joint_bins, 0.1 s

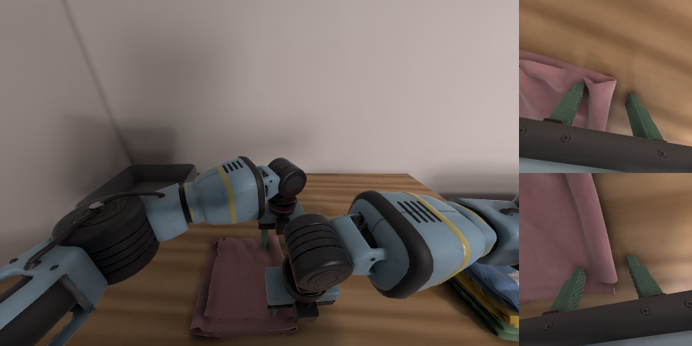R joints 128 28 -94 124 83 -85 92, 416 -63 776, 11 4 -99, 8 -100 -3, 58. L joints 123 -2 -88 63 87 -94 70, 570 -48 774, -3 4 -100, 9 -100 -5, 59. Torso joints 256. Base. Head 0 30. Camera 249 0 1181, 87 0 -50, 0 -100 0

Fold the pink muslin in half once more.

128 127 128 128 128 128 128 135 128 128 128 128 128 128 127 136 128 128 128 128 128 128
